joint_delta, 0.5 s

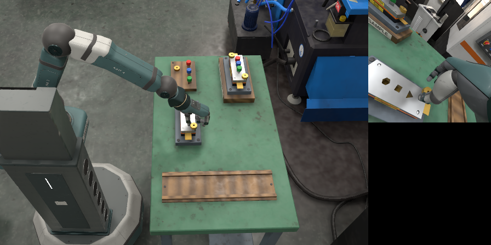R joints 93 16 110 18 0, 42 -551 77, 0 1 -100, -6 -100 -1, 25, tips 14 17 125, 15 69 126, 7 43 74. Torso joints 483. Base. Camera -780 -506 1171, 60 1 -80, 2 -100 1

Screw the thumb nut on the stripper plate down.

R520448571476500492t501509500i500499500m500500500 B500500501
